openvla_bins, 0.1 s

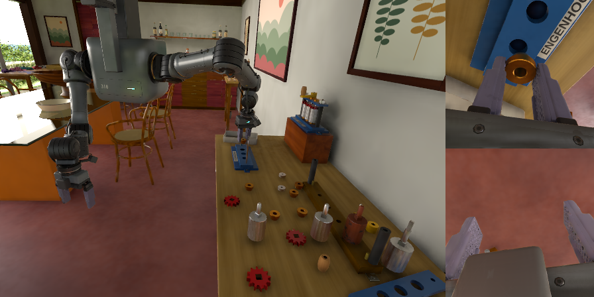R -520 190 821, -3 92 40, -98 -12 19, 94. L 105 -51 1164, -10 83 54, -95 8 -29, 32. Base. Camera 1303, 4 -92 -40

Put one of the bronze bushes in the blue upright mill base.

128 128 128 128 128 128 255 128 135 132 128 128 128 55 128 128 128
